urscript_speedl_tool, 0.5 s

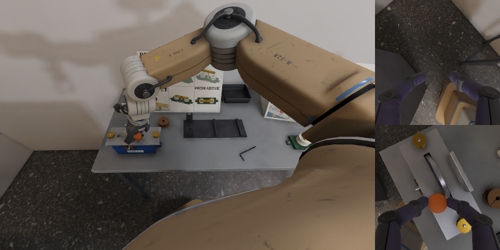R -196 477 312, -32 93 18, 48 0 88, 26, tips 0 -21 146, 0 21 146. L -536 419 12, -28 94 21, 60 0 80, 36, tips 0 27 146, 0 -26 146. Base. Head -29 53. Camera 1440, 0 80 60, 100 0 0

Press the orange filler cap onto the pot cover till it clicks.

speedl(in_tool([-0.004, 0.004, 0.001, 0.00, 0.00, 0.00]), a=5) # right
rq_move(233) # right
set_thumb([0.000, 0.000, 0.000]) # right
set_index([0.000, 0.000, 0.000]) # right
speedl(in_tool([0.000, 0.000, 0.000, 0.00, 0.00, 0.00]), a=5) # left
rq_move(181) # left
set_thumb([0.000, 0.000, 0.000]) # left
set_index([0.000, 0.000, 0.000]) # left
set_base([0.000, 0.000, 0.000])
set_head([0.00, 0.00])
